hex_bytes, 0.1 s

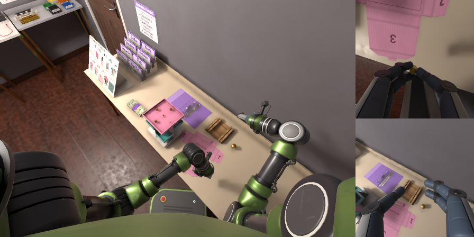R 333 617 375, 10 71 70, 99 1 -15, 39, tips 0 -29 145, 12 27 147, -12 28 147. L 123 853 158, -1 100 0, 86 1 -51, 2, tips 0 11 145, 12 -12 147, -12 -6 146. Base. Camera 971, 0 87 50, 100 0 0

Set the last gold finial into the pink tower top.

800800800800800800B0C8008008008008008008008008008AB7017698107F4734FFF800800800800800800800800800800800800
